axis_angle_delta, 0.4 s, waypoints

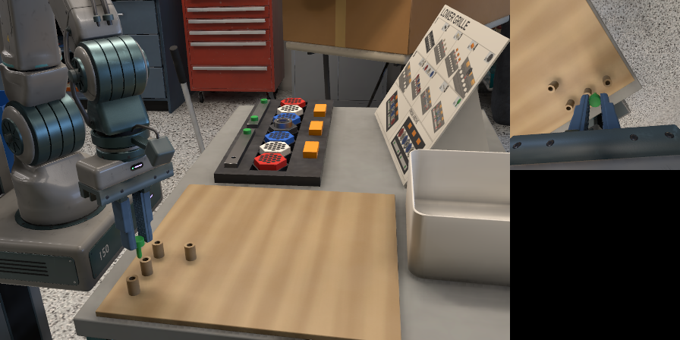R 324 -229 912, 0 0 -100, -50 -86 0, 16. Camera 625 -800 1276, -21 89 -41, 98 21 -5

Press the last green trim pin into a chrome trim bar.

position: 2.0 14.8 0.7; rotation: 0.96 0.23 0.15 0.3; gripper: 0.0
